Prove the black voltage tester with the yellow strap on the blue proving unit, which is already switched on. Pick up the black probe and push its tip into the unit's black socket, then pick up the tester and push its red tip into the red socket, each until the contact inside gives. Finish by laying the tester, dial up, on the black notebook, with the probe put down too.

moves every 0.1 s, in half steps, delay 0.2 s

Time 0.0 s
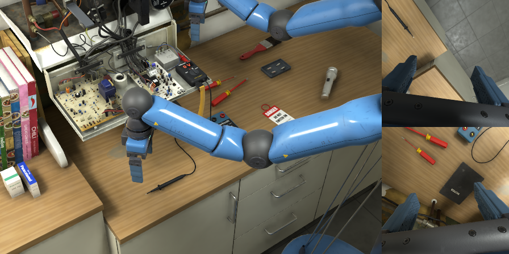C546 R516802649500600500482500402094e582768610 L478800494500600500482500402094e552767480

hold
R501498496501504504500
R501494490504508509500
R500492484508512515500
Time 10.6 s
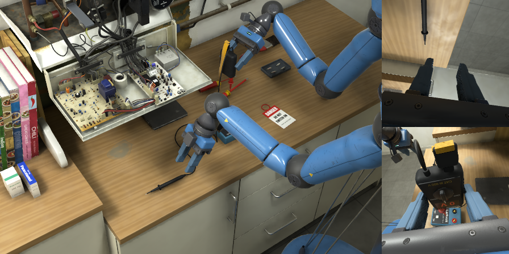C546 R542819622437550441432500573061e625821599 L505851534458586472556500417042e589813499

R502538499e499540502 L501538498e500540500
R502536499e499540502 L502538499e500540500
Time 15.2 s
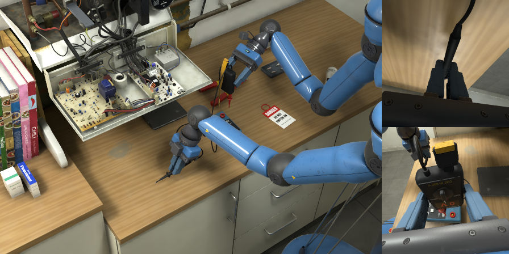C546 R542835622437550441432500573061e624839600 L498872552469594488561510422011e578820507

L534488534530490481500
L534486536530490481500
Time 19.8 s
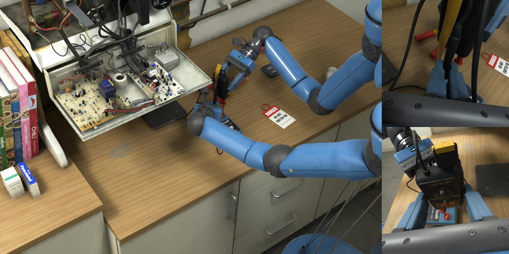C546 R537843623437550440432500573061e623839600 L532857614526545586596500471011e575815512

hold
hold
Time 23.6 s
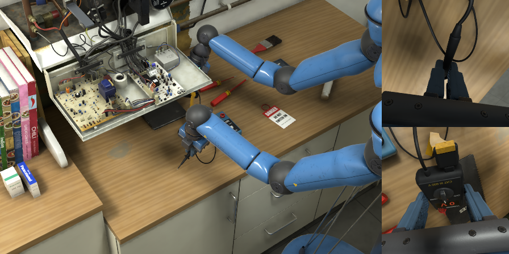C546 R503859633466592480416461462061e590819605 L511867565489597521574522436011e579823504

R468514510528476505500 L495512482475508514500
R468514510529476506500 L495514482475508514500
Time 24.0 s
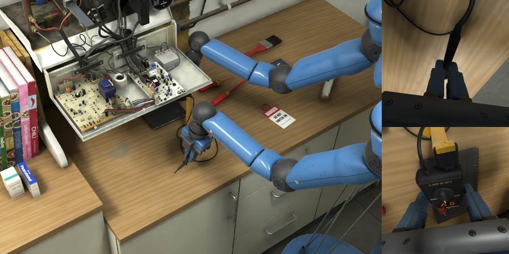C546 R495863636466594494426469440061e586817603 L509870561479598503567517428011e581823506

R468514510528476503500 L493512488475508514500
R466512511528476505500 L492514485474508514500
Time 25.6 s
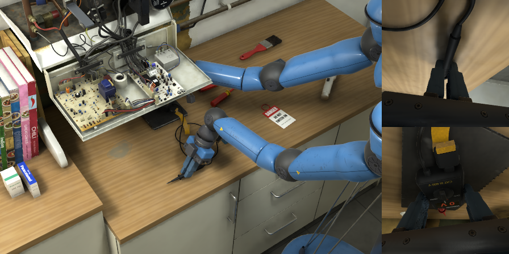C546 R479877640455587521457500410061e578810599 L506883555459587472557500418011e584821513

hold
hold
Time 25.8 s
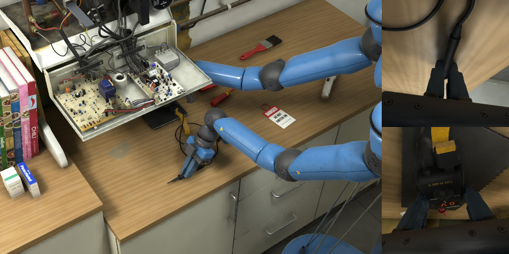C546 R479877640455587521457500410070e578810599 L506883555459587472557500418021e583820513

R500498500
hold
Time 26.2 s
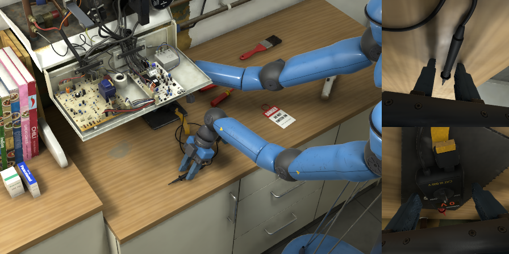C546 R479877640455587521457500410086e578810599 L506883555459587472557500418034e583820513

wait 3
R502496501 L500496500
R502482501 L501480498
R504464499 L504462499
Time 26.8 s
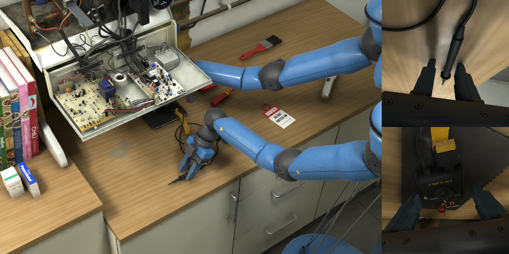C546 R479877640455587521457500410086e578810599 L506883555459587472557500418034e583820513

R517442498 L518444503
R532426496 L533428507
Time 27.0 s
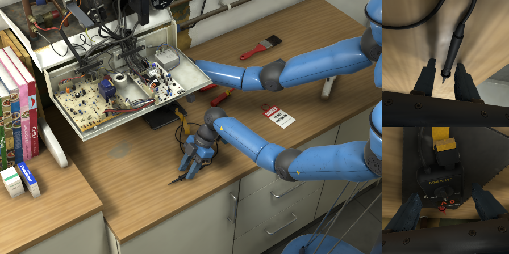C546 R479875640455587521457500410086e580812599 L506880555459587472557501418034e584821512

R547424496 L545424510
R553430496 L551430510498500499500
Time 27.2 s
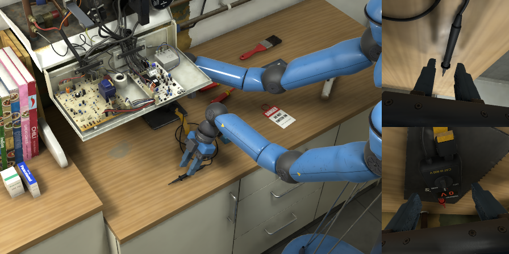C546 R482868640455587521457500410086e583817597 L508873556459587472557501418034e586823512

R544446498 L544446508
R530464498 L528464505
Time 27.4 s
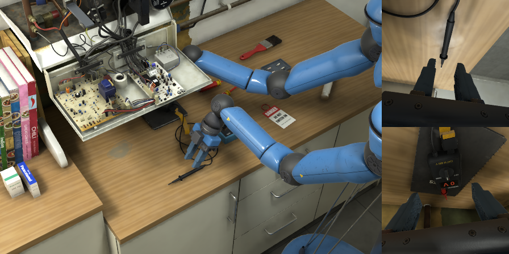C546 R487859640455587521457500410086e588821597 L514865557459587472557501418034e589824512

R513482499501500498500 L514482504
hold
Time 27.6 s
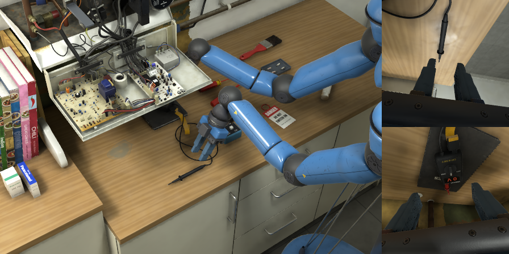C546 R492854639455587521457500410086e590823596 L518860558459587472557500418034e591825512

hold
hold
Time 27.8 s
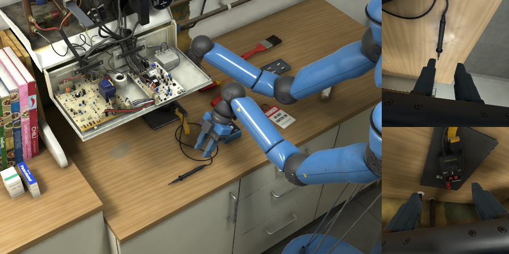C546 R493852639456587521457500410086e590823596 L519858558459587472557500418034e591825513

hold
hold
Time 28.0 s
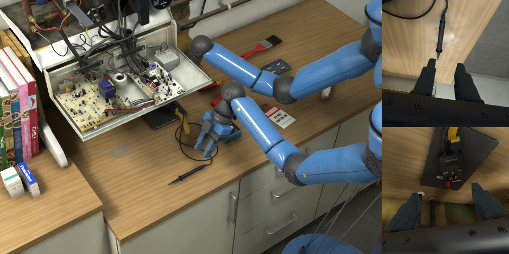C546 R493853639456587521457500410086e590823596 L519858558459587472557500418034e591825513

hold
hold
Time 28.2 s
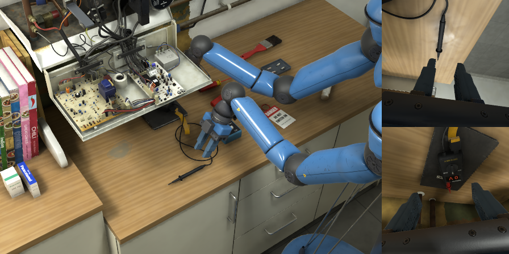C546 R493853639456587521457500410086e590823596 L519858558459587472557500418034e591825513

hold
hold
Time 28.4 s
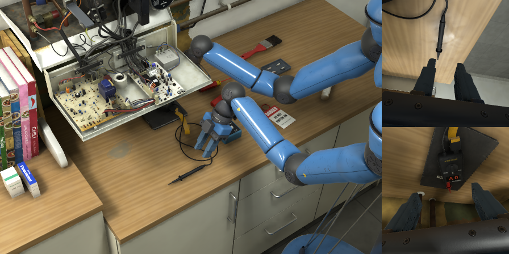C546 R493853639456587521457500410086e590823596 L519858558459587472557500418034e591825513

hold
hold
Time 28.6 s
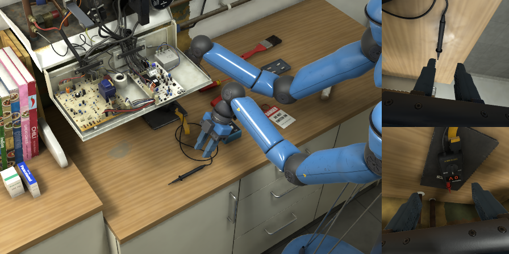C546 R493853639456587521457500410086e590823596 L519858558459587472557500418034e591825513

hold
hold
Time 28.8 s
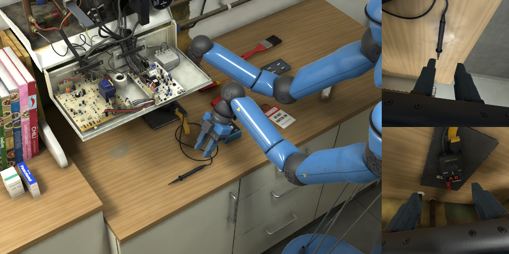C546 R493853639456587521457500410086e590822596 L519858558459587472557500418034e591825513

hold
hold
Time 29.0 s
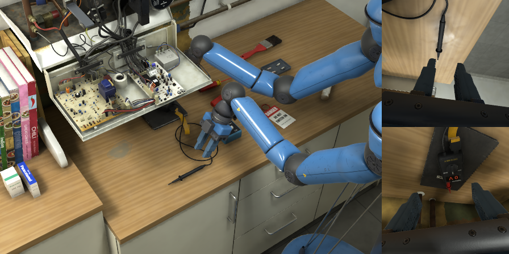C546 R493853639456587521457500410086e590822596 L519858558459587472557500418034e591825513

done
